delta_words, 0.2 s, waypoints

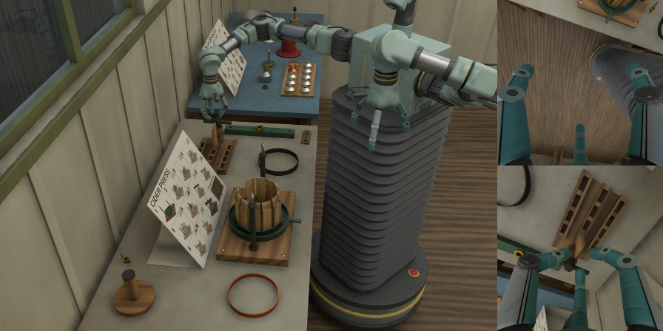R -168 1008 1717, 1 100 -1, -98 1 21, 35, tips 0 -26 146, 22 13 146, -22 13 146. L 333 714 1111, 0 100 0, -62 0 79, 142, tips 0 82 147, 71 -41 147, -71 -41 147. Base. Camera 1926, -1 60 80, 100 2 0

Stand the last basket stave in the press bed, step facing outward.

R left 6 down 34 away 17 ccw 2 close 1t500500500i500500500m500500500 L right 0 B500500501
